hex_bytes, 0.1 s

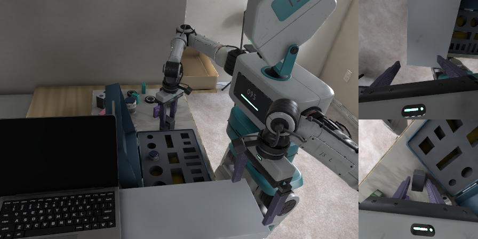R 28 820 1054, 0 100 0, -63 0 -77, 54. L 245 602 485, 0 100 0, -41 0 91, 128. Base. Camera 1749, 6 61 79, 100 -10 0

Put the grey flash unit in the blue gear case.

800800800800800800E3E800800800800800800000800800800
